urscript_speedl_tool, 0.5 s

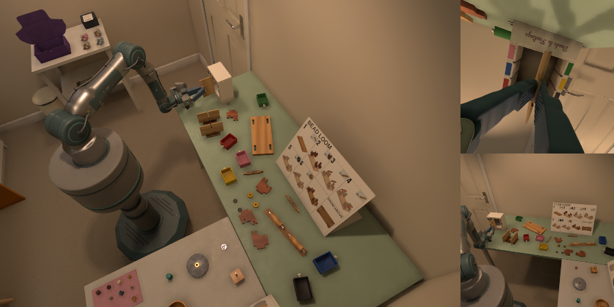R -262 1058 1196, 90 -1 43, -43 0 90, 3. Base. Camera 1164, -8 82 56, 100 10 0

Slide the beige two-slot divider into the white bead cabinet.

speedl(in_tool([-0.002, -0.001, 0.021, 0.02, -0.01, -0.02]), a=5)
rq_move(255)
set_base([0.000, 0.000, 0.000])
